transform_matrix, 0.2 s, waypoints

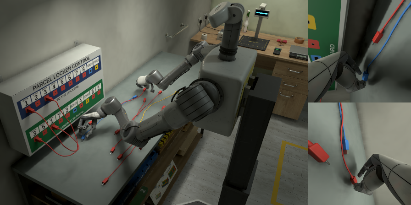R 682 -491 29, 14 -62 -77, 98 21 0, 10, tips 15 32 135, 16 69 135, 7 47 80, -11 44 71. L 719 125 30, -2 64 -76, -99 -14 -9, 10, tips 15 -32 134, 16 -70 135, 7 -47 80, -11 -43 72. Base. Camera -124 987 1028, 36 -75 -56, -89 -46 3
right matrix: -0.161 0.978 0.135 0.682 0.753 0.210 -0.624 -0.491 -0.638 0.002 -0.770 0.029; gripper: 0.010; thumb: 0.015 0.032 0.135; index: 0.016 0.069 0.135; middle: 0.007 0.047 0.080; ring: -0.011 0.044 0.071
left matrix: 0.169 -0.985 -0.023 0.719 -0.751 -0.144 0.644 0.125 -0.638 -0.092 -0.765 0.030; gripper: 0.010; thumb: 0.015 -0.032 0.134; index: 0.016 -0.070 0.135; middle: 0.007 -0.047 0.080; ring: -0.011 -0.043 0.072
base: 0.000 0.000 0.000

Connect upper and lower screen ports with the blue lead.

right matrix: -0.160 0.977 0.138 0.682 0.752 0.211 -0.624 -0.492 -0.639 0.003 -0.769 0.017; gripper: 0.005; thumb: 0.016 0.038 0.135; index: 0.016 0.065 0.136
left matrix: 0.174 -0.985 -0.015 0.723 -0.753 -0.143 0.642 0.126 -0.635 -0.100 -0.766 0.018; gripper: 0.006; thumb: 0.016 -0.036 0.134; index: 0.017 -0.066 0.135; ring: -0.011 -0.043 0.071
